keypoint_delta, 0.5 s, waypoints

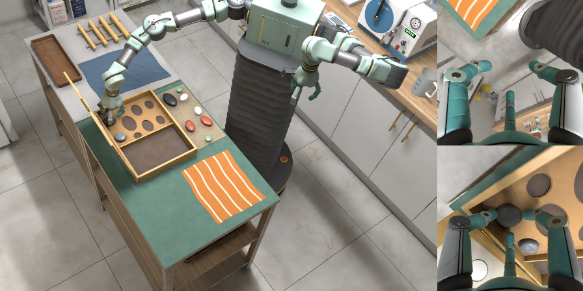R -364 1556 1262, -14 98 -10, 90 8 -43, 50, tips 0 -34 146, 28 16 146, -29 16 146. L 415 1182 1113, 0 100 0, -43 0 90, 73, tips 0 45 146, 39 -22 146, -39 -22 146. Base. Camera 1604, 7 81 59, 100 -9 0

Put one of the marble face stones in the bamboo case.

R646464574513505517519500508t500498500i502502500m498501500 L500500501499499504502499496t500500500i500500500m500500500 B500500500
